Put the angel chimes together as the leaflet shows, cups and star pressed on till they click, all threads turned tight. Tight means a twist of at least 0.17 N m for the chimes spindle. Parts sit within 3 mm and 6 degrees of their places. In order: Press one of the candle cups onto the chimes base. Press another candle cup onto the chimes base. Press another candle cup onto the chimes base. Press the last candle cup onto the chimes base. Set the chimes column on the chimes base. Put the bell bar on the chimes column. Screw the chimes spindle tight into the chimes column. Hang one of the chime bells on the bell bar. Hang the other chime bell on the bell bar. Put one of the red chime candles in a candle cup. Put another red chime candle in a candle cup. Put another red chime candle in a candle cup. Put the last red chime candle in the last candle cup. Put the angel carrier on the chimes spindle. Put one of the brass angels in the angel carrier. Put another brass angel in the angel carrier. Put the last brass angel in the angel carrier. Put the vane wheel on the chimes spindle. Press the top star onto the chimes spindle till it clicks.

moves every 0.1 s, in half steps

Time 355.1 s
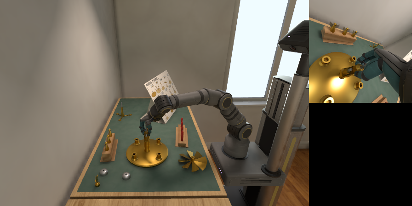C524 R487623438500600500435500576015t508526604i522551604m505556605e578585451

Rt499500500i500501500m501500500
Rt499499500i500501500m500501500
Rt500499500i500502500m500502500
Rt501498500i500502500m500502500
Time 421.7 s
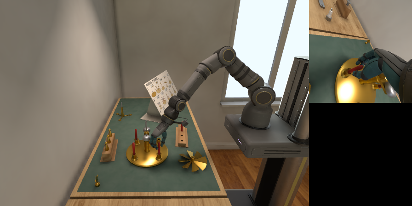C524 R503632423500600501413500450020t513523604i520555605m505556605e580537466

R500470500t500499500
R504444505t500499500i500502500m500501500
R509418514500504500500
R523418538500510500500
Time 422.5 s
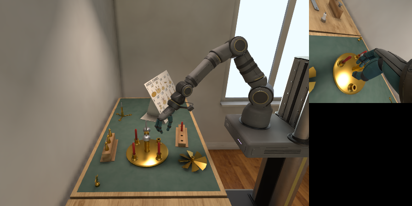C524 R511617437499600501409500460024t513521604i520558605m505558605e595526472

R577508626499522498500
R577510626500520497500
R577510626502522499500
R575510622500520500500
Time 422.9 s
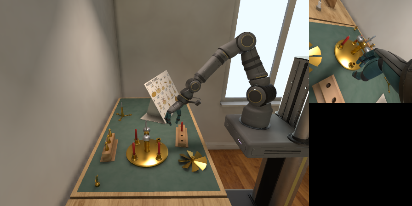C524 R524619457500600500404500471024t513521604i520558605m505558605e608523479

R571508618500520500500
R563512606499518498500
R554520591499516498500
R540532565499514498500
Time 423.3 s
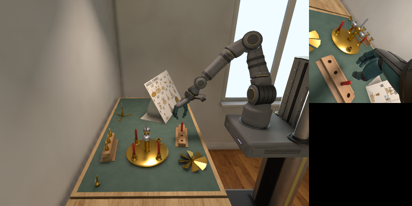C524 R535621475500600500402500481024t513521604i520558605m505558605e619523486

R523538541500512500500
R511536520
hold
hold
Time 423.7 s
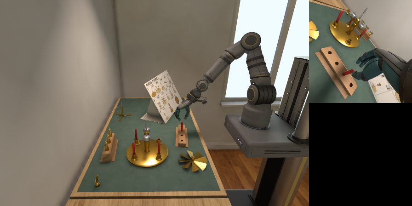C524 R538626480500600500401500486024t513521604i520558605m505558605e619524488

hold
hold
hold
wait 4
R500516500
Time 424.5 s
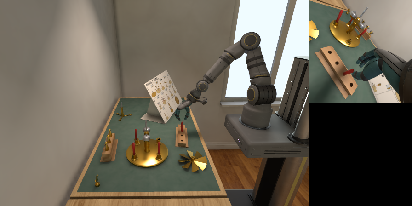C524 R538626480500600500401500486024t513521604i520558605m505558605e619524488

R501534502
R501548502
R500550500t500503500i500497500m500497500
R500542500t500505500i500494500m500495500
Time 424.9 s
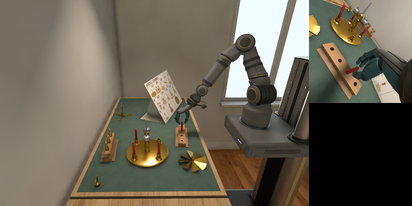C524 R538634480500600500401500486021t513523604i520556606m505556605e614526490

R500532500m500495500
R498520501t500504500i500494500m500495500
Rt500504500i500494500m500495500
Rt500504500i500494500m500495500
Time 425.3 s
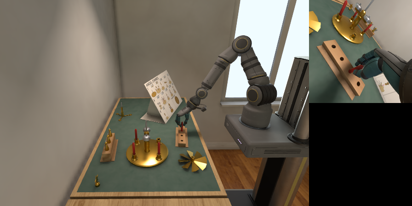C524 R538637480500600500401500486009t513528604i521549606m505550605e611528491

R500500500t500504500i500494500m500495500
Rt500499500i499494500m500495500
Rt500503499i499498499m500499499
Rt501508497i499497498m500498498
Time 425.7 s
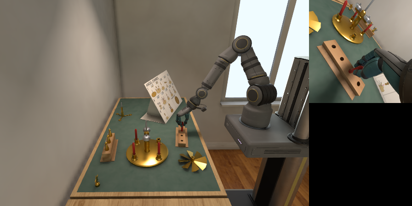C524 R538637480500600500401500486006t512527605i520545606m505547605e611528491

Rt501513496i499497498m500497498
R500490500i499496498m500496498
R500474500i498495498
R497450500m499495498
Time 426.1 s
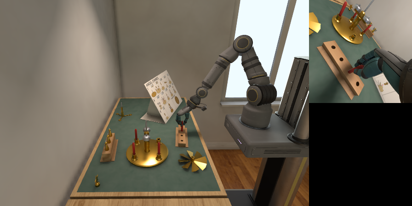C524 R538635480500600500401500486004t513530604i520546605m505548605e612527490

R495428497500498500500
R477422485500496500500i499494498
R450428464500494500500
R423444444500492500500
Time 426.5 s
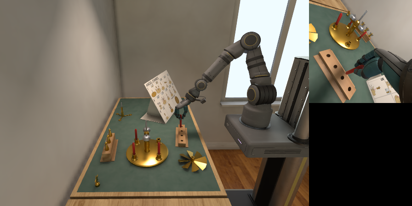C524 R534623477500600500401500484004t512530604i520545605m505547605e617523486

R405462428499492498500
R398474423500492500500
R397480422500492500500
R399482425500492500500e423520472
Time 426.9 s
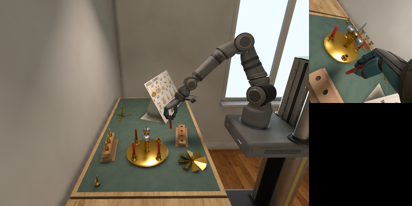C524 R518618465500600500402500479004t512530604i520545605m505547605e606524480

R406482430498492501500
R419492439498494501500
R437508451500494503500
R456522466
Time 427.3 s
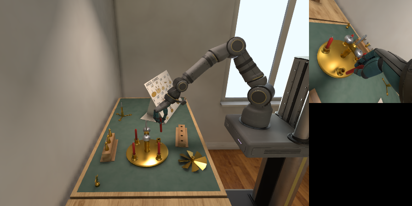C524 R505618455500600500403500476004t512530604i520545605m505547605e595528477

R474530480501496502500
R488526492
R496518498
hold
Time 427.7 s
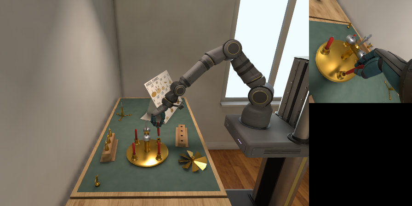C524 R502622453500600500403500474004t512530604i520545605m505547605e590531476

hold
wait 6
R503506500498500501500
R503512500
R503518500
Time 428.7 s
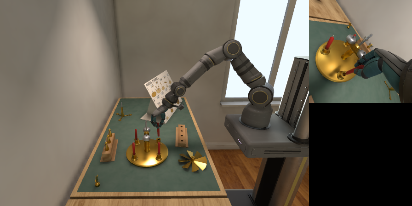C524 R503623453499600500403499474004t512530604i520545605m505547605e590531476

R503522500498500501500
R501522502
R501522502
R500518500
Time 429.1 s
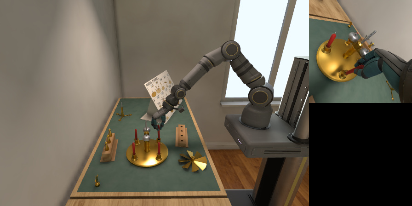C524 R503626453499600499403499474004t512530604i520545605m505547605e589532476

R500514500
R500510500
hold
hold
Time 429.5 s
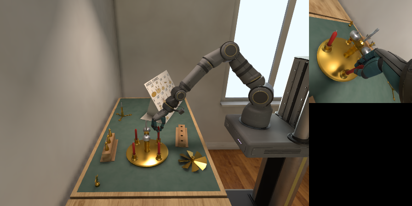C524 R503628453499600499403499474004t512530604i520545605m505547605e588533476

hold
R500506500
R500514500t500507498i499496499m500496498
R500518500t500502499i500499499m500499499
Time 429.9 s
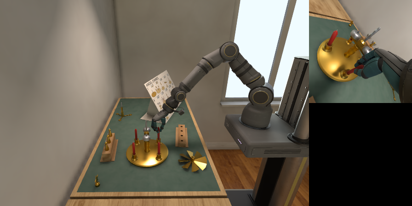C524 R503630453499600499403499474004t512530604i520545606m505547605e587533475

R498516501t500499500i500501500m500501500
R498510501t500499500m500501500
Rt500498500i500502500m500502500
Rt500498500i500503500m500503500
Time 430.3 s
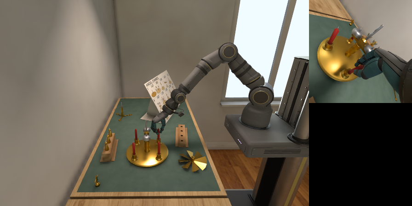C524 R503632453499600499403499474008t512528604i520547606m504549605e586534475

R501500502t500495500i500508500m500507500
Rt500494500i500509500m500507500
Rt501496500
Rm501502500
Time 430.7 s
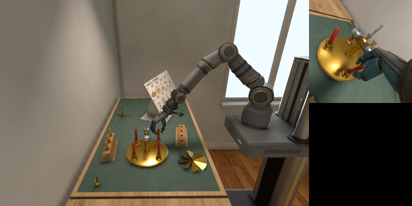C524 R503632453499600499403499474021t512522604i520556605m505557605e586534475

R500486500
R500470500
R500446500
R500426500
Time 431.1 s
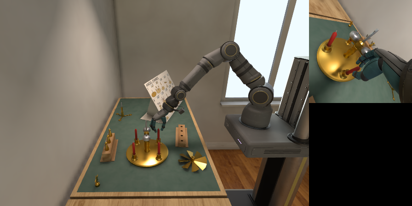C524 R503626453499600499403499474022t513522604i520557605m505557605e588533476

R500418500
R498422501
R498444501
R500468500
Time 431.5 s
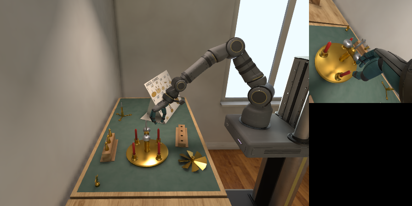C524 R503615453499600499403498474022t513522604i520557605m505557605e594529476

hold
hold
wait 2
B503497500
B510491500
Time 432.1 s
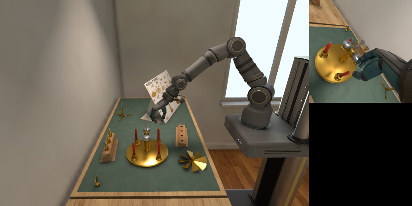C524 R503614453499600499403499474022t513522604i520557605m505557605e594528476

B520482500
B529473500
B537465500
B544460500
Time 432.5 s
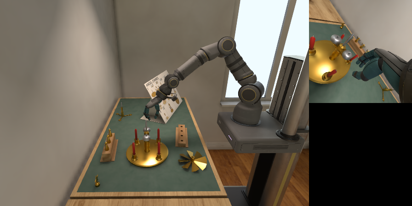C524 R493614463499600499403499474022t513522604i520557605m505557605e584528486

B548456499
B551453499
B551452500
R500500503 B551454500
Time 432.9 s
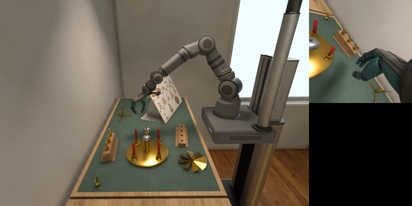C524 R472614481499600499403499475022t513522604i520557605m505557605e564528504

B547457500
B542462499
B534468500
B526475500
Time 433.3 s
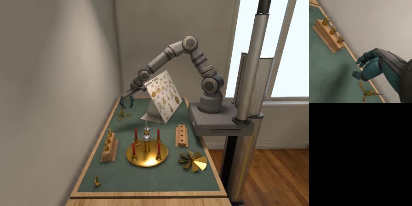C524 R455614498499600499403499475022t513522604i520557605m505557605e547528520

B517484500
hold
hold
hold
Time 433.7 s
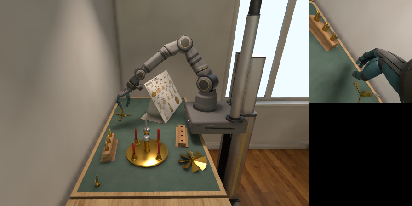C524 R451614501499600499403499475022t513522604i520557605m505557605e543528524

hold
hold
hold
hold
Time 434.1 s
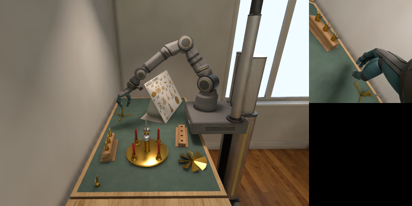C524 R451614501499600499403499475022t513522604i520557605m505557605e543528524

R492500519503516500500t500498501i500502500m500502500
R485500535504530499500
R479500551506544501500t500498500
R476498556507548499500
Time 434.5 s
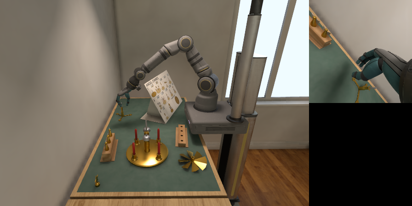C524 R449615507499600501400499491026t513520605i521559606m506559605e542527520

R476498559508548501500
R474498557508548501500
R474498557508548501500
R474498557507550499500
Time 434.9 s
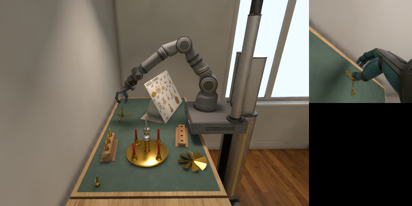C524 R445614516500600506402499518026t513520604i521559606m506559605e539527511

R476498559509550498500
R476500559507550496500
R474500557507548496500
R474502557507548496500
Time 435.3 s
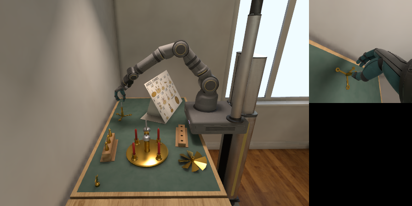C524 R441614526504600509410500545026t513520604i521559606m506559605e534531506

R474500557507548496500
R474502557506550495500
R478510555506550495500
R478522549505548496500
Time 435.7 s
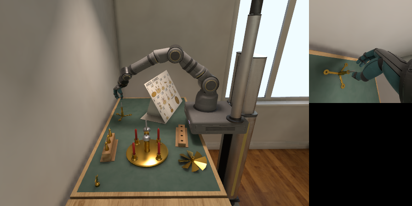C524 R437615535510599510427500568026t513520604i521559606m506559605e527538504

R485532535505544496500
R491538520505538496500
R498528510
R498516504502512499500
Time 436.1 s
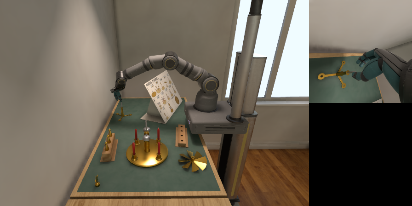C524 R436621538514598510441500581026t513520604i521559606m506559605e520547503

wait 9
R501500502
hold
hold
hold
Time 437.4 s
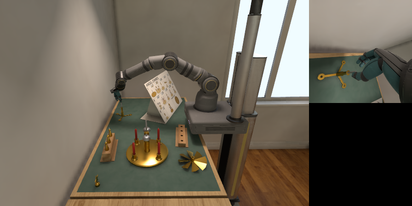C524 R436621539514599510442500581026t513520604i521559606m506559605e520548503

R504516502
R505534503
R509556505
R509566508
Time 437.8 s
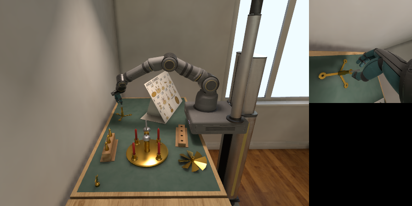C524 R436627539514599510442500581026t513520604i521559606m506559605e519549503

R511568507
R509560508t500503500i499496500m500497500
R507546505t500505500i499494500m500495500
R507534505i500494500m500495500
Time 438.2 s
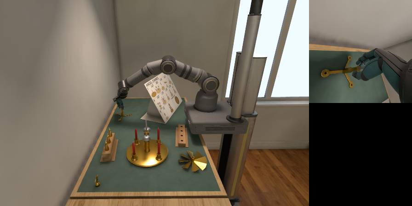C524 R438636540514599510442500581019t513523604i520554606m506555605e517553502

R503520503t500504500i500494500m500495500
Rt500504500i500494500m500495500
Rt500504500i500494500m500495500
Rt500504500i500494500m500495500
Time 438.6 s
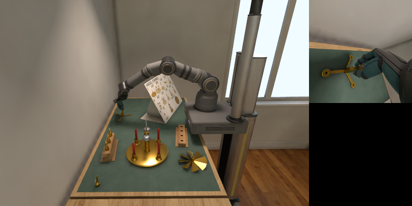C524 R438638540514599510442500581009t513527604i520548606m506549606e517554502

Rt500504500i500493499m500494500
Rt500499500i500498499m500496500
Rt500505498i499497498m500498498
Rt501511496i498496498m499497497
R501488502i499496499
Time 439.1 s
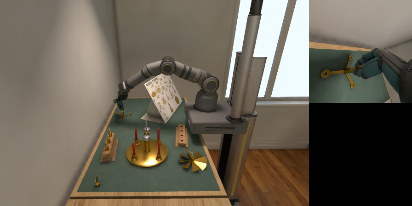C524 R438638540514599510442500581005t513528604i520545605m505547605e517554502

R501470502500498500500
R503442497500496500500m500496498
R505416491500490500500i499495498m500495498
R513396474500486500500e541430503
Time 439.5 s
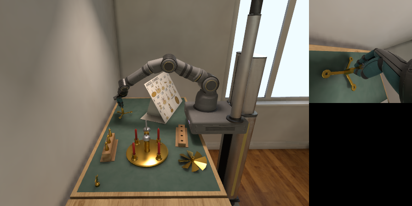C524 R438631540514599510440500580004t513530604i520545605m505547605e519549502

R521386457500482500500t501511497i498494498m500494497
R534390434500480500500t501512496
R544404412500480500500
R553422394500480497500i498494497m500493497
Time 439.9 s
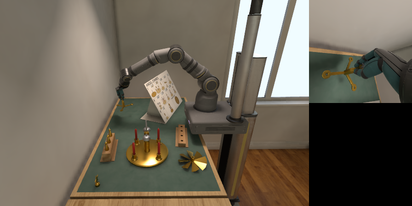C524 R443613531512599512432499573003t513530604i520544606m505547605e529536501

R557440383500480497500
R559450379500480497500
R559456377500480500500
R560458378500480500500
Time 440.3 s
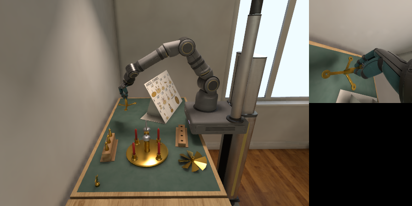C524 R452604511511598514424500565003t513530604i520544605m506547605e541527496

R562460377499480498500
R561458375499478498500
R559458377499478498500
R559458377500480500500
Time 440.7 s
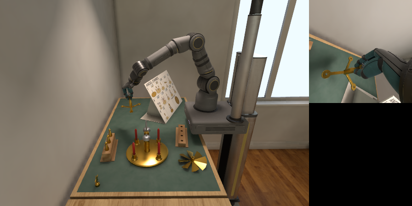C524 R462598491509599515417500555003t513530604i520544605m506547605e551521493

R560458378500480500500
R560458378499480498500
R560458378499480498500
R559458377499480498500
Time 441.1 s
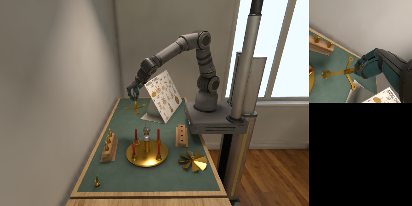C524 R472591470508599515411500545003t513530604i520544605m506547605e557519492

R559458377500480500500
R557460381500480500500
R555460388500480500500
R548472401499482498500
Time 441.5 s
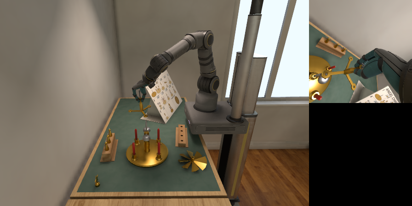C524 R481584450505598516406499535003t513530604i520544605m506547605e560519489

R542488416499484498500
R530508439499488498500
R516522463500492500500
R507524484500494500500
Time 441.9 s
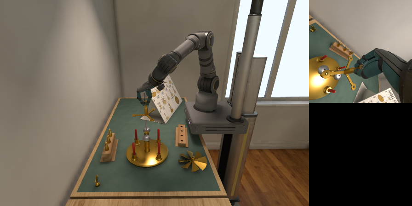C524 R487584438505599517404500528003t513530604i520544605m506547605e560520486

R502518496
hold
Ri499495498m499492496
hold
hold
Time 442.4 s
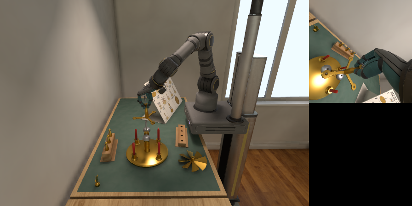C524 R488586438504598517403500526003t513530604i520544605m506547605e559520485

hold
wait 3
R497504505497496505500
R498510507492494509500
R498516507492494509500
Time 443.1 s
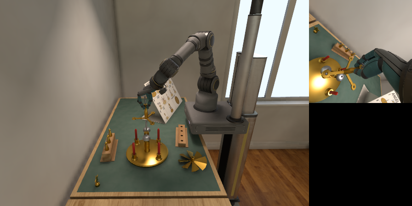C524 R487587438501599515403498524003t513530604i520544605m506547605e560520486

R499518506
R498518504
R498514501498500501500
R498508501
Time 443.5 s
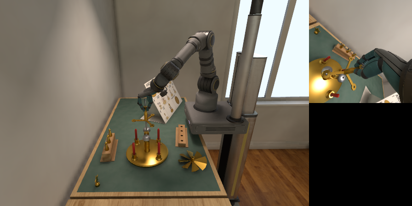C524 R487590438499599513403496523003t513530604i520544605m506547605e561519487

hold
hold
hold
R500518503
R500536503t501509497i499496499m499494497
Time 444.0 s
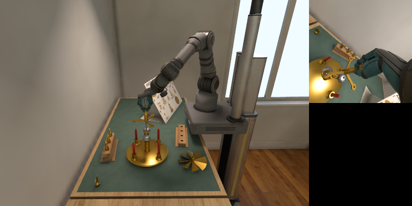C524 R487591438499599513403496523003t513530604i520544605m506547605e561520487

R500544503t500503499i500499500m500498499
R498538501t500499500i500501500m500501500
R500524503t500499500
Rt500498500i500502500m500502500
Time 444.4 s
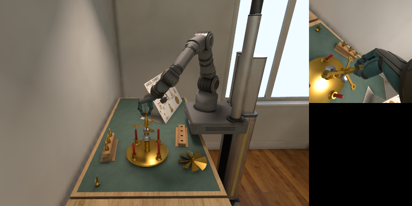C524 R487598438499599513403496523006t513528604i521546605m505549606e559520485

Rt500498500i500502500m500502500
Rt500494500i500508500m500507500
Rt500493500i500511500m500508500
Rt500495500i499509500
